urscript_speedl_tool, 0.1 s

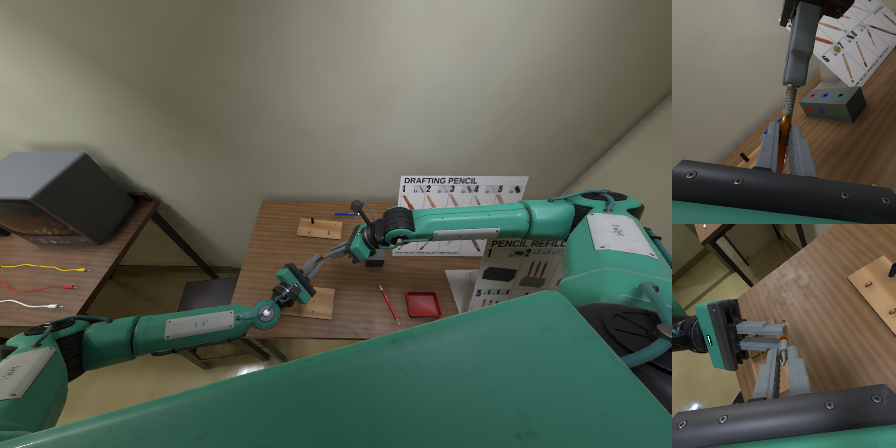R -3 560 339, -72 69 7, 33 26 91, 10. L -55 603 336, 59 9 80, 58 65 -50, 12. Camera 745, 0 78 62, 100 0 0

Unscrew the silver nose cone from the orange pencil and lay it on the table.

speedl(in_tool([0.000, 0.000, 0.000, 0.02, -0.01, -0.91]), a=5) # right
rq_move(254) # right
speedl(in_tool([0.000, 0.000, 0.000, 0.00, 0.00, 0.00]), a=5) # left
rq_move(255) # left
